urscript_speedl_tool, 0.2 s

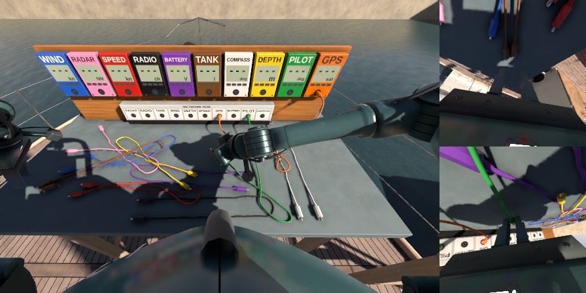R -13 402 364, -48 71 51, -73 -1 -68, 13. L -528 364 235, -34 93 -15, 42 0 -91, 31. Base. Head 0 46. Camera 440, 0 72 70, 100 0 0

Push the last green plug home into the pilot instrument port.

speedl(in_tool([-0.152, -0.118, -0.194, 0.18, 0.17, 0.20]), a=5) # right
rq_move(255) # right
speedl(in_tool([0.000, 0.000, 0.000, 0.00, 0.00, 0.00]), a=5) # left
rq_move(183) # left
set_base([0.000, 0.000, 0.00])
set_head([0.00, 0.00])
